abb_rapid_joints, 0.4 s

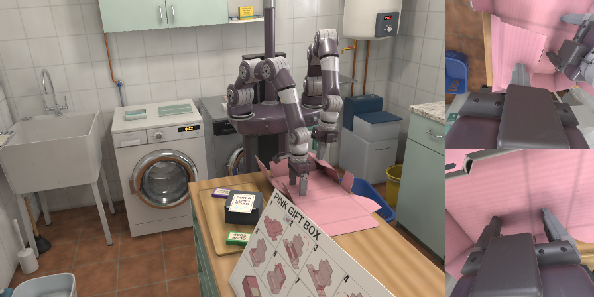R joints -17 41 27 87 0 25 -73, 451 -71 15, 0 0 -100, 100 1 0, 83. L joints -17 17 33 100 21 29 -1, 399 47 111, -1 -18 -98, 1 -98 18, 0. Torso joints 759. Base. Camera 1630 -613 746, -90 19 -39, 23 97 -6
T_ROB_R: MoveAbsJ [-16.9,41.1,26.9,87.2,-0.2,24.7,-73.5], vmax, fine, tool0;
T_ROB_R: g_MoveTo 83.4;
T_ROB_L: MoveAbsJ [-16.6,17.5,32.8,100.1,20.9,28.8,-1.2], vmax, fine, tool0;
T_ROB_L: g_MoveTo 0.0;
Set_torso [759.2];
Set_base [0.0,0.0,0.0];

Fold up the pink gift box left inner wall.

T_ROB_R: MoveAbsJ [-17.4,39.3,27.4,88.8,-0.7,24.1,-68.1], vmax, fine, tool0;
T_ROB_R: g_MoveTo 86.4;
T_ROB_L: MoveAbsJ [-7.1,11.6,28.5,105.1,1.2,35.5,6.7], vmax, fine, tool0;
T_ROB_L: g_MoveTo 0.5;
Set_torso [758.4];
Set_base [0.1,0.0,0.0];
